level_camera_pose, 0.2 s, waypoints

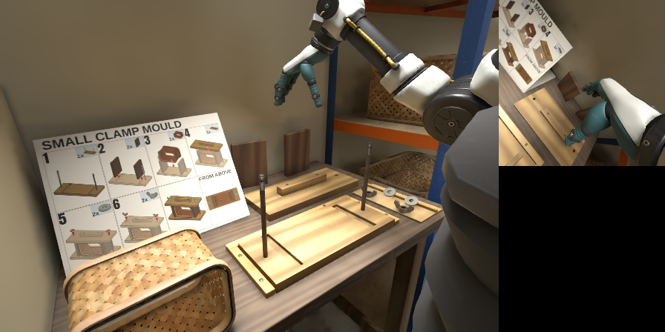R 120 93 697, 1 100 2, -80 -1 61, 96, tips 15 -12 123, 21 106 124, 4 106 125, -13 107 122, -28 104 102. Base. Camera 379, -2 36 93, 100 6 0
R530523424501600502420499561096t500500500i500500500m500500500r500500500l500500500 B500500500

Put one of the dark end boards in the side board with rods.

R528523423500600500419499559096
